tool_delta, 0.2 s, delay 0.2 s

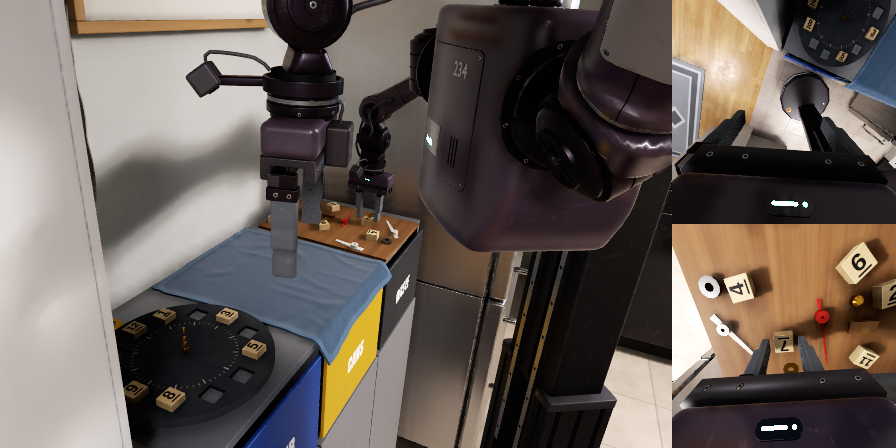R 113 519 1246, 1 100 0, -90 1 44, 40. L -25 211 448, 0 100 0, 15 0 99, 110. Base. Camera 553, 2 40 91, 100 -5 0

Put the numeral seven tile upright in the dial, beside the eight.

R501500506499500500477 L500500500 B500500500
